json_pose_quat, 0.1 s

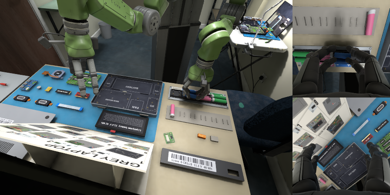R 332 -518 1028, 17 -21 -96, -94 -34 -9, 126, tips 18 -74 147, 18 74 147, -18 74 147, -18 -74 147. L 359 -84 876, 8 -3 -100, -44 -90 -1, 23, tips 18 20 147, 18 -20 146, -18 -20 147, -18 20 147. Base. Camera 709 -392 1337, -63 15 -76, 23 97 1
{"right": {"position": [0.332, -0.518, 1.028], "rotation": [0.038, 0.808, -0.573, 0.132], "gripper": 0.126, "thumb": [0.018, -0.074, 0.147], "index": [0.018, 0.074, 0.147], "middle": [-0.018, 0.074, 0.147], "ring": [-0.018, -0.074, 0.147]}, "left": {"position": [0.359, -0.084, 0.876], "rotation": [0.006, 0.974, -0.223, 0.044], "gripper": 0.023, "thumb": [0.018, 0.020, 0.147], "index": [0.018, -0.020, 0.146], "middle": [-0.018, -0.020, 0.147], "ring": [-0.018, 0.020, 0.147]}, "base": [0.000, 0.000, 0.000]}

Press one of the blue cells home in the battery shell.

{"right": {"position": [0.333, -0.518, 1.027]}, "left": {"position": [0.355, -0.093, 0.867], "rotation": [0.009, 0.974, -0.223, 0.044], "gripper": 0.024, "middle": [-0.018, -0.020, 0.146]}}
